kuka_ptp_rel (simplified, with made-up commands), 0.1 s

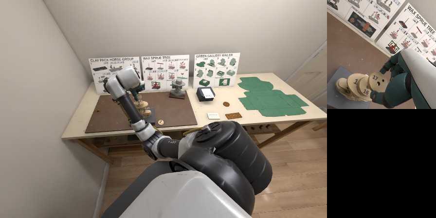R joints 30 -3 109 -28 -108 26, 492 -282 249, 0 0 -100, 76 -65 0, 25, tips 15 19 125, 14 74 125, 6 45 63, -11 43 56, -22 42 51. Torso joints 446. Base. Head -45 50. Camera 46 -56 695, 45 -46 -77, -71 -71 0

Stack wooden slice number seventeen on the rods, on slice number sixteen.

PTP_REL {A1 -0.14, A2 -0.01, A3 -0.02, A4 0.01, A5 0.16, A6 0.06}
GRIP(9.9)
